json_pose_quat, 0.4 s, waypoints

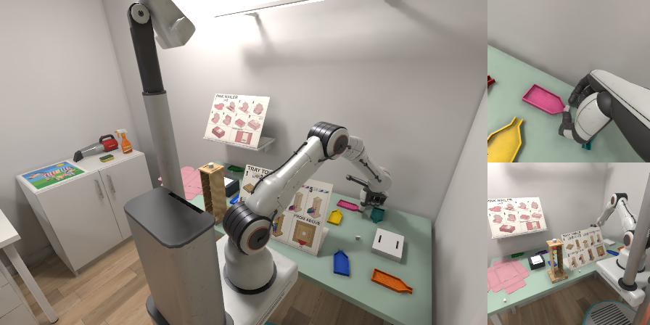R 786 -135 817, -2 15 -99, 100 4 -1, 13, tips 24 42 155, 25 91 156, 9 61 105, -14 57 94, -30 55 85. Base. Camera -324 -359 1561, 66 62 -42, 67 -75 -5
{"arm": {"position": [0.786, -0.135, 0.817], "rotation": [0.060, -0.692, -0.718, -0.049], "gripper": 0.013, "thumb": [0.024, 0.042, 0.155], "index": [0.025, 0.091, 0.156], "middle": [0.009, 0.061, 0.105], "ring": [-0.014, 0.057, 0.094], "little": [-0.030, 0.055, 0.085]}, "base": [0.000, 0.000, 0.000]}

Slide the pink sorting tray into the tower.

{"arm": {"position": [0.787, -0.136, 0.798], "rotation": [0.061, -0.692, -0.717, -0.051], "gripper": 0.009, "thumb": [0.024, 0.046, 0.155], "index": [0.025, 0.088, 0.156], "middle": [0.009, 0.062, 0.106]}}
